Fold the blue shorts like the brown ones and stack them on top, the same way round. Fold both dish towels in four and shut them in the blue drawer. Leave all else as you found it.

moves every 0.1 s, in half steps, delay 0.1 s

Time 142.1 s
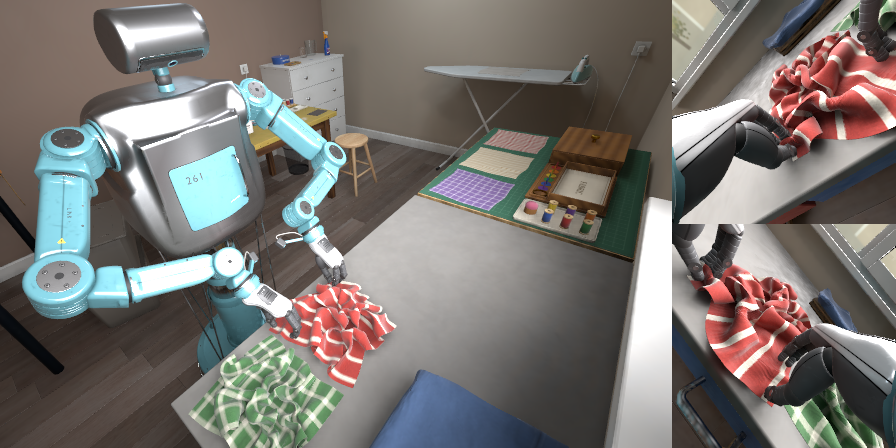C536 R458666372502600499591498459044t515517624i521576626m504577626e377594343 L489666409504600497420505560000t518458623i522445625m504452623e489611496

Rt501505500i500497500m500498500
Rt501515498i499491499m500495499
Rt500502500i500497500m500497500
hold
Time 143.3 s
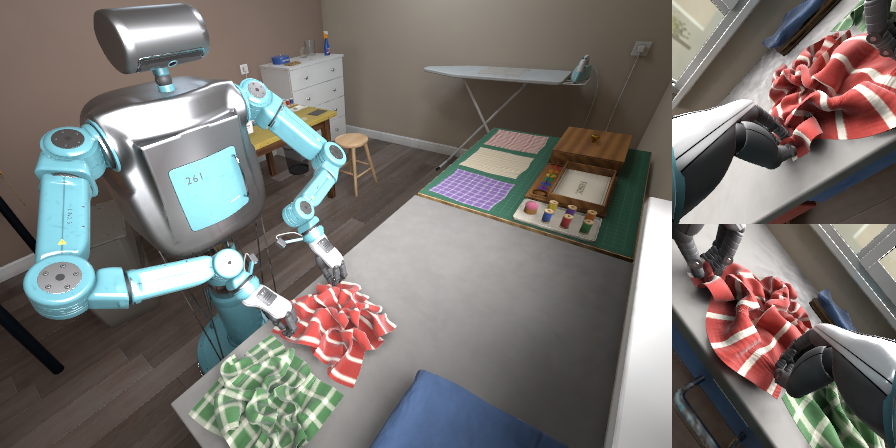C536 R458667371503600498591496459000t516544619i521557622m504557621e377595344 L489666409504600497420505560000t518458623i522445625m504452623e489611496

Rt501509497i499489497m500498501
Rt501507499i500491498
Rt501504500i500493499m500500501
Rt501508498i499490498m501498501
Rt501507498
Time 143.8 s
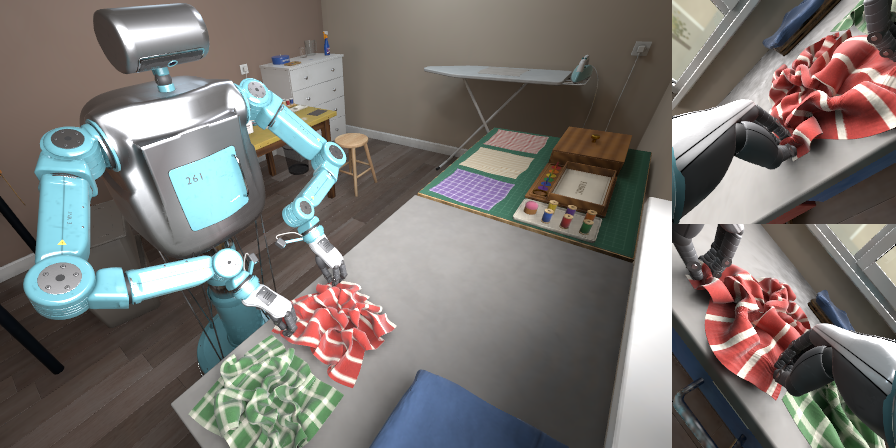C536 R459666372505600498591495458000t516543621i521556624m504557623e376595344 L489666409504600497420505560000t518458623i522445625m504452623e489611496

R496510498t501512495i499488495m500496499
R496510498500500500500i500487495
R496508498t502518492i499484493m500494497
Rt503524488i499480491m501492497
Rt504528484i498477488m501491496
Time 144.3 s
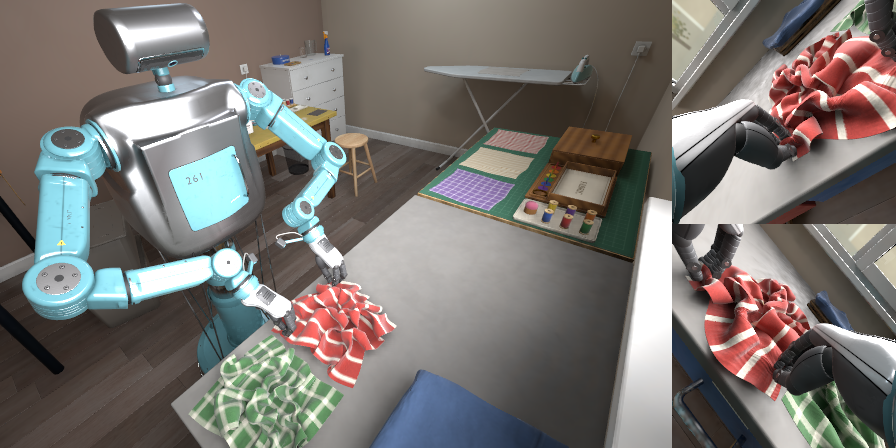C536 R458666372506600498591494458000t516543621i520555624m504554623e376595344 L489666409504600497420505560000t518458623i522445625m504452623e489611496

R498510498t505530483i500475487
Ri499474487m500490495
R498508500500500500500t504530482
Rt504531482m500491496
Ri497473486m501492496
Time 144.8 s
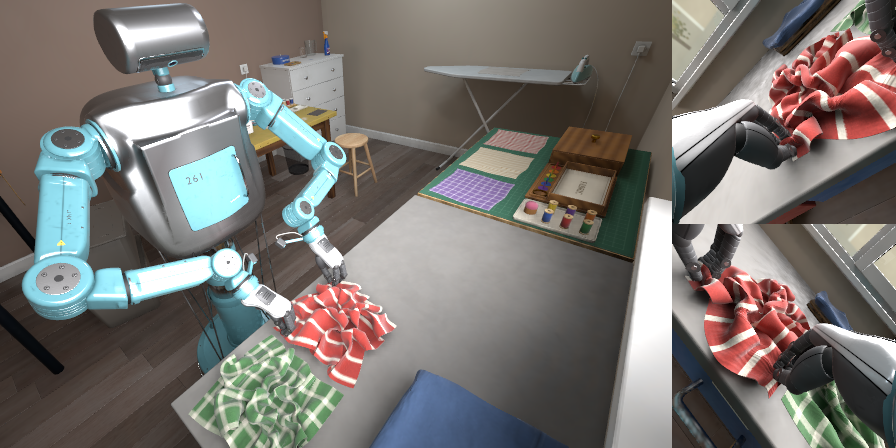C536 R458666371506600498591494458000t516544621i522555625m504551622e376595344 L489666409504600497420505560000t518458623i522445625m504452623e489611496

hold
Rt504531481
Rm501493496
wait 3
R498506500i497473486 L500502502500500500500
R498500500498500500500 L502498502
R500490500 L504488502500502498500
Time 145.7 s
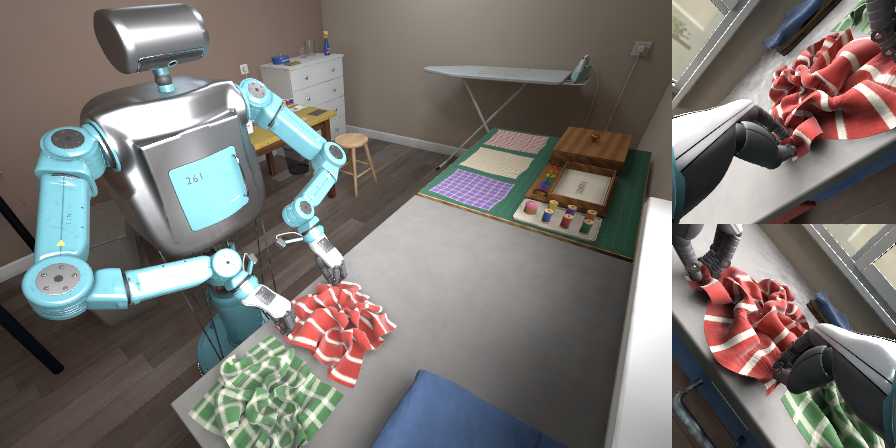C536 R458666371506600498591494458000t516544621i522555625m505550622e376595344 L489666410504600497420505560000t518458623i522445626m504451623e489611496

R500480500498498498500i497472486 L506476502498504498500
R504466500496498496500t504532481m500492496 L508466504496506496500
R506460502496500496500 L510460504498506496500
R506458502496500498500i497473485 L514458506498506496500
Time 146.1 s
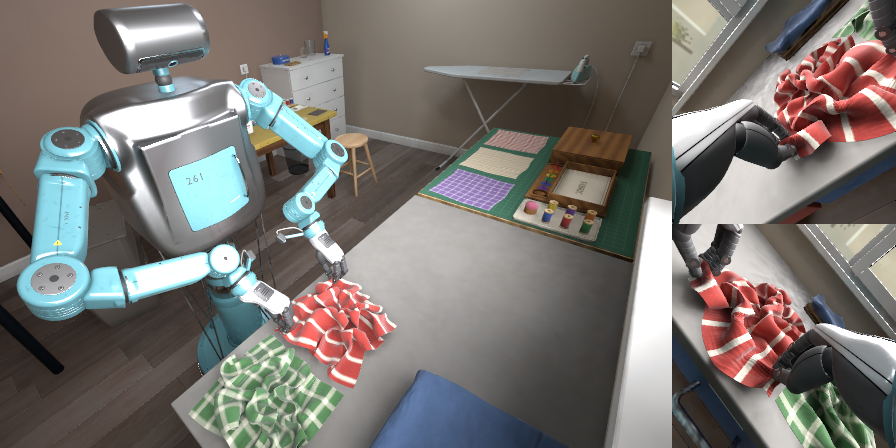C536 R459662371507600496591492459000t516544621i522554625m505550622e375594343 L490661410505600496422507562000t518458623i522445626m504452623e490609498

R506458502496500496500t505533481i497472485m501492496 L514458508496506496500
R506458502496500496500e508482494 L516460510496508494500
R508460502496500496500e510480494 L516460510498508494500
R510462504496500498500m501491495 L518460512498506496500t503464479
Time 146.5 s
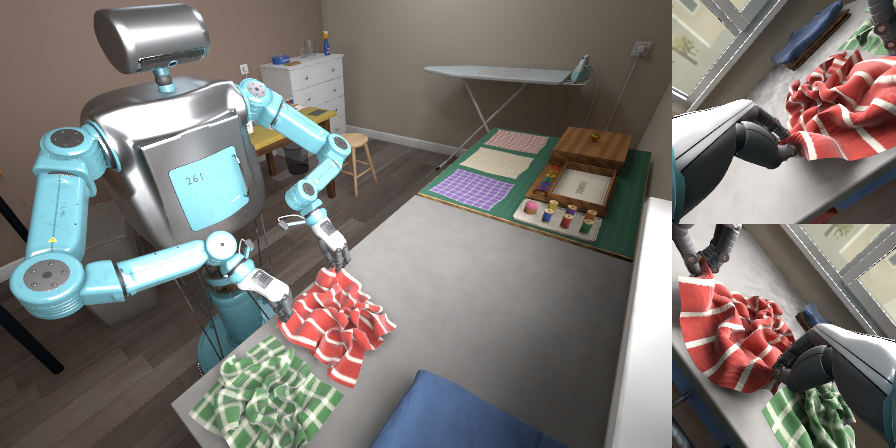C536 R460653372510599493590488459000t516545622i522554626m504549623e376591341 L493652412509599493425511565000t518458623i522445626m504452623e494606502

R510462504496500498500i497471484 L520462514498506496500
R510462506496500496500t504533480 L520464518496506494500e518472526
R510464506496500496500 L522462518496506494500
R512464506496500496500 L524464520498506496500
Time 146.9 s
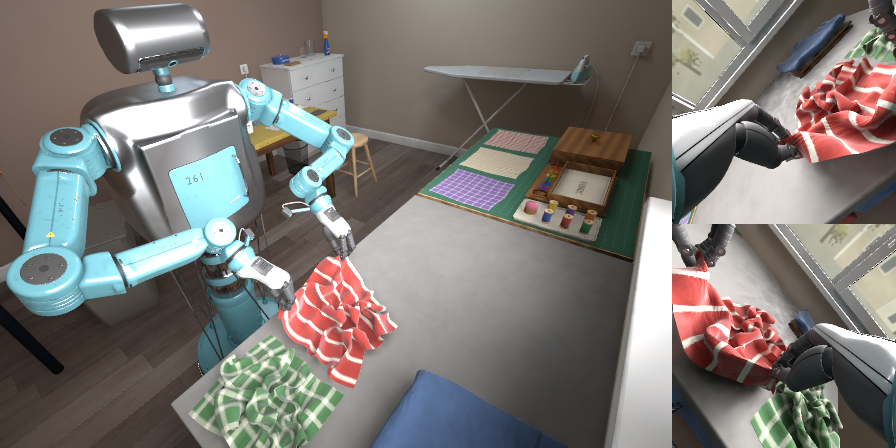C536 R462645372512599490590485459000t518545622i522553626m508550623e378588341 L497644415512599490429515569000t518457623i522444626m504452623e497600506

R512466504496500498500 L524468520498506496500
R510472506496500498500 L520472518498506496500
R508478506 L516478514498506496500
R506486502498500498500 L512486510
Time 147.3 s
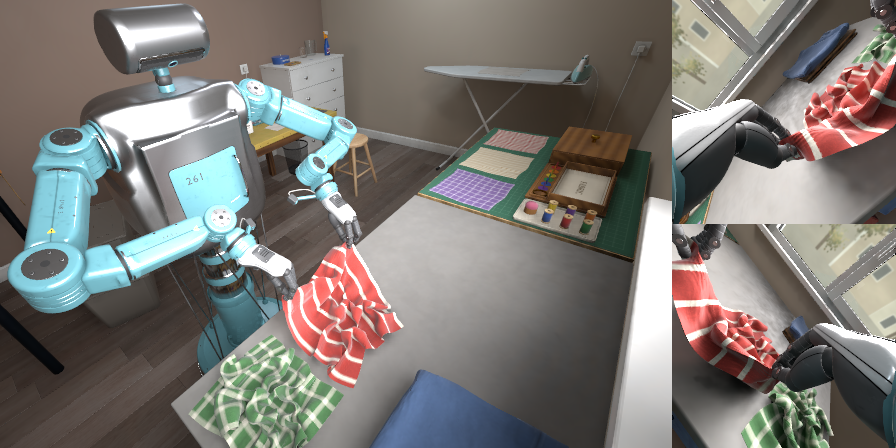C536 R465637374514598487590482460000t518545622i522554626m508549623e381586341 L502637419515598488433519571000t518457623i522444626m504452623e499595513

R504494500 L508492506
R502498500 L504496502
hold
hold
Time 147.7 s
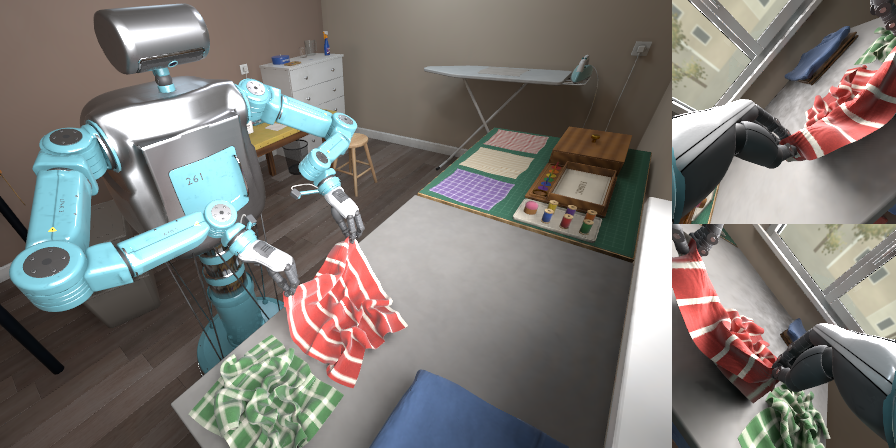C536 R465635374515598486590480460000t518545622i522554626m507549623e382585341 L504635420516598487434520572000t518457623i522444626m504452623e500593515

hold
hold
hold
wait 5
R502494500500502498500 L504494500498502498500
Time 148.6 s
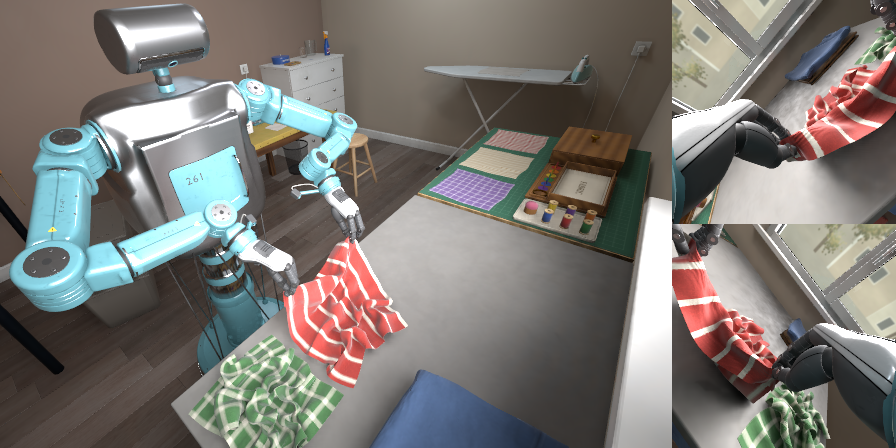C536 R465635374515598486590480460000t518545622i522554626m507549623e382585341 L504635420516598487434520572000t518457623i522444626m504452623e500593515

R504486498498502496500e504490498 L506486500496502496500
R508474496496502494500 L512472500496502494500
R512460492492502490500 L518460498494502490500
R516444490490502486500 L524446498490504486500
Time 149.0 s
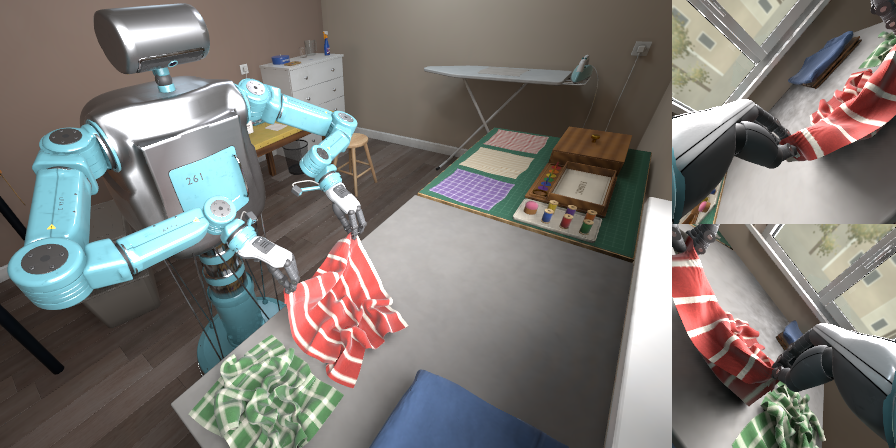C536 R467631373518597484588477459000t518545622i522554626m507549623e382583340 L506630420519597485436524573000t518457623i522444626m504452623e500592516

R520434488488504484500 L526436498488504484500
R520428488488504482500e510474496 L528428498488506482500
R520426488488504482500e512470496 L528426498488506482500
R518424488488504482500e510472496 L526424498486504482500
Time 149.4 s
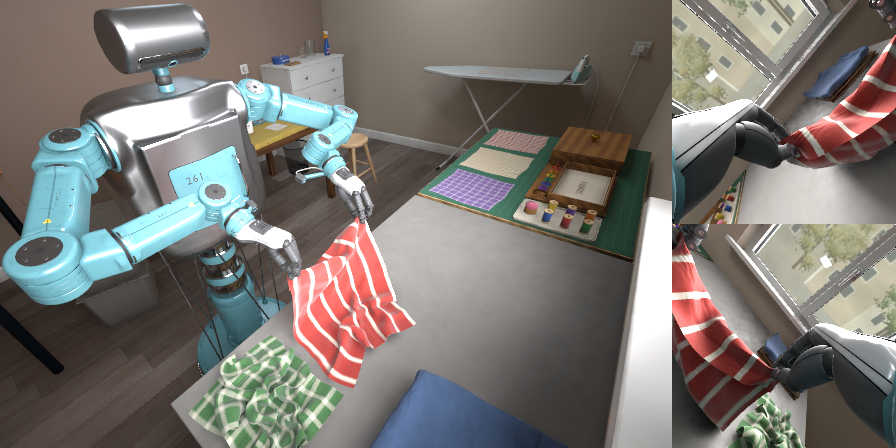C536 R471617370530592476584463460000t518545622i522554626m507549623e384580340 L512616419530592476442538572000t518457623i522444626m504452622e501587520

R518424488486504482500e510472496 L524426498486504482500
R518424488486502482500 L524424496486502482500
R518424490486500482500 L524424496486500484500e506474508
R516424490486500484500 L522424496486500482500
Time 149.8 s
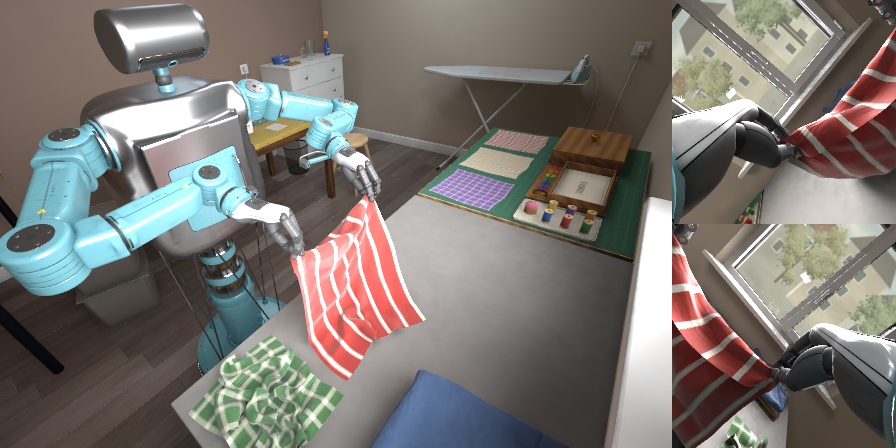C536 R476600368541585467577448463000t518544622i522554626m507549623e386573339 L518600418541585466449552569000t518457623i522444626m504452622e503582523

R516424490486500484500 L522424498486500482500
R514424492484500482500 L520424498486500482500
R512424492484500482500e504472498 L516422498484500484500
R510422494486500484500e506466500 L512424498486500484500
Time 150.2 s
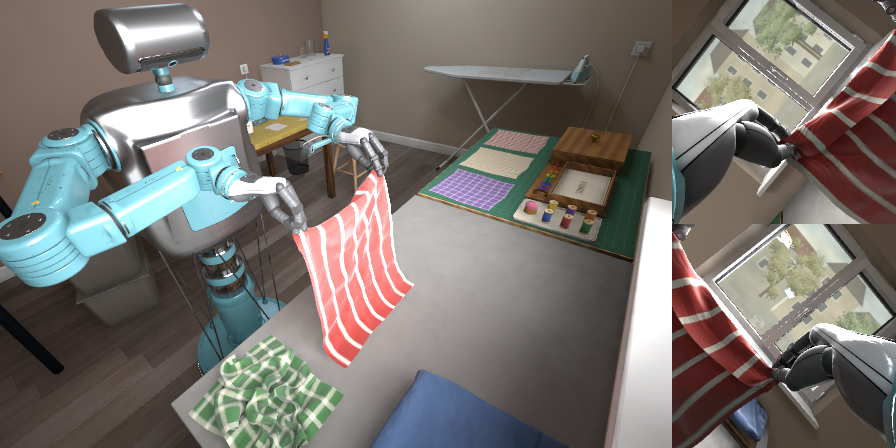C536 R479583365551575458570435469000t518544622i522554626m507548622e387568339 L522583417551575458457565563000t518457623i522444626m504452622e503578524

R510422496488500484500e506466500 L512422500486500484500
R508422498488500484500e506468500 L510422500488500484500t503465479
R506422498488500486500e506468502 L508422500488500486500
R506422496488500486500e502466502 L508422500488500486500
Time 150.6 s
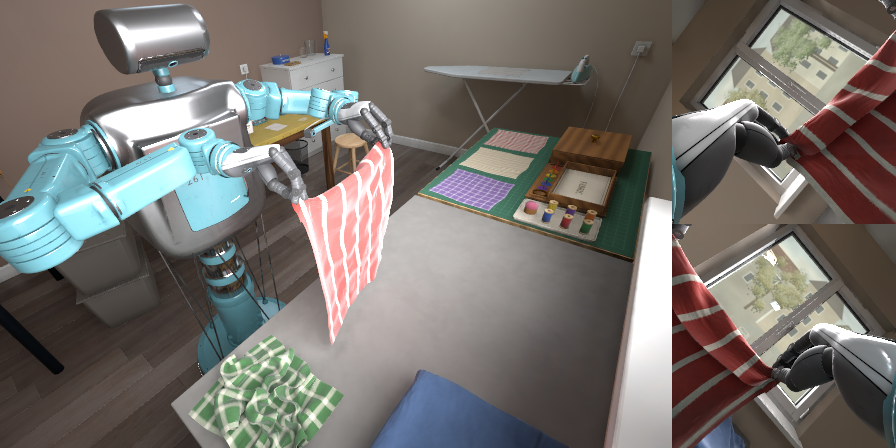C536 R481566364559565451562425476000t518544622i522554626m507548622e388561339 L525566417559564451465575556000t518456623i522444626m504452622e504574524

R504426498490500486500 L506426500490500486500
R502436500490500488500 L504436500490500488500
R502450500492500492500 L502450500492500492500
R502466500494500494500 L502466500494500494500
